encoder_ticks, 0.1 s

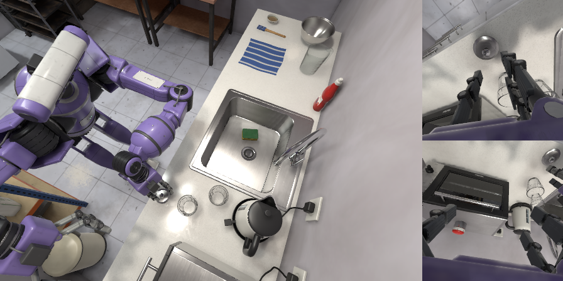R joints 145 115 -79 116 -80 88 -148, 525 -377 1261, 57 2 -82, -3 100 0, 128. L joints 112 31 -63 103 -109 98 -102, 539 -151 1008, 30 -8 -95, 27 96 0, 44. Torso joints 403. Camera 779 -197 1844, -16 38 -91, 91 42 1
3696,3357,1150,3363,1134,3044,362,128,3327,2397,1335,3222,806,3165,883,44,403

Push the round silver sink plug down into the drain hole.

3696,3357,1150,3363,1134,3044,362,128,3329,2386,1334,3218,804,3163,889,44,403
